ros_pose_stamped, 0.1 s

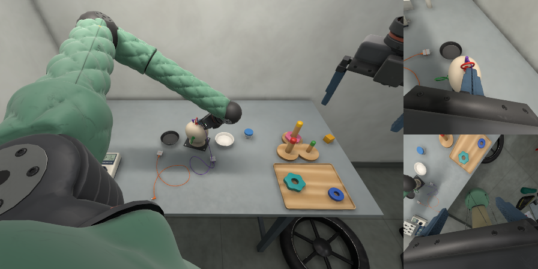R 543 13 537, 0 0 -100, 0 -100 0, 110. L 633 500 152, 0 74 -67, 100 -1 0, 1. Camera 125 56 777, 52 45 -73, 65 -76 0
right_pose: {position: {x: 0.5432, y: 0.0127, z: 0.5374}, orientation: {x: 1.000, y: 0.000, z: -0.001, w: 0.001}}
right_gripper: {position: 0.1100}
left_pose: {position: {x: 0.6326, y: 0.5002, z: 0.1519}, orientation: {x: -0.648, y: -0.645, z: -0.288, w: 0.286}}
left_gripper: {position: 0.0006}

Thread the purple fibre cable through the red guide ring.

right_pose: {position: {x: 0.5434, y: 0.0126, z: 0.5373}, orientation: {x: 1.000, y: 0.000, z: -0.001, w: 0.001}}
left_pose: {position: {x: 0.6327, y: 0.5002, z: 0.1519}, orientation: {x: -0.648, y: -0.645, z: -0.288, w: 0.286}}
left_gripper: {position: 0.0126}
